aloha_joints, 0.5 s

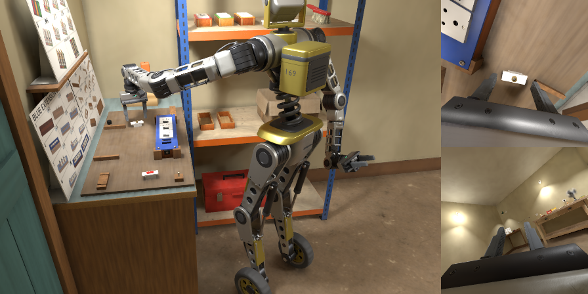R joints -21 21 -79 38 96 -102 28, -292 -202 781, -84 22 49, 12 97 -22, 40. L joints 63 41 -60 58 -113 89 -8, 549 369 899, 0 0 -100, 34 94 0, 72. Torso joints 466. Base. Camera -746 1095 1504, 63 -62 -47, -70 -72 -1
[1.102, 0.724, -1.051, 1.007, -1.967, 1.549, -0.147, 0.65, -0.362, 0.368, -1.375, 0.671, 1.680, -1.779, 0.488, 0.36, 0.466, 0.000, 0.000, 0.000]

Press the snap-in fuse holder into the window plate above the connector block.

[1.079, 0.709, -1.058, 0.976, -1.974, 1.509, -0.159, 0.65, -0.362, 0.367, -1.375, 0.670, 1.680, -1.779, 0.488, 0.37, 0.466, 0.000, 0.000, 0.000]
